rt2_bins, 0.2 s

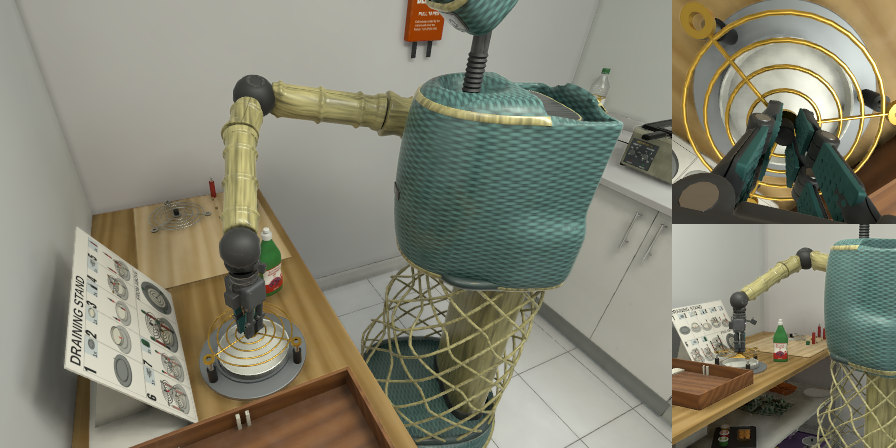R 586 255 106, 0 0 -100, -75 66 0, 15. Base. Camera 443 948 845, -7 -84 -55, -100 7 2

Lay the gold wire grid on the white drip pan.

0 128 128 118 128 128 128 254 128 128 128
